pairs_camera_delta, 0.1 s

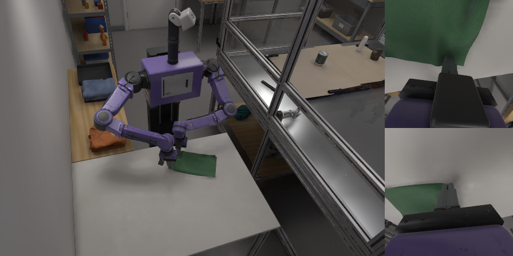R -126 222 1604, 8 73 68, -98 -5 17, 2. L -86 149 1713, -7 71 70, -99 -14 3, 0. Base. Camera 1329, 7 -71 -70

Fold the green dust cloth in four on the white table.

R: position x=+0 y=+0 z=+0 rotation rx=+0.0 ry=+0.1 rz=+0.0 grip=+3 | L: position x=+1 y=-1 z=-2 grip=+1 | base forward=+0 left=+0 turn_left=+0.0
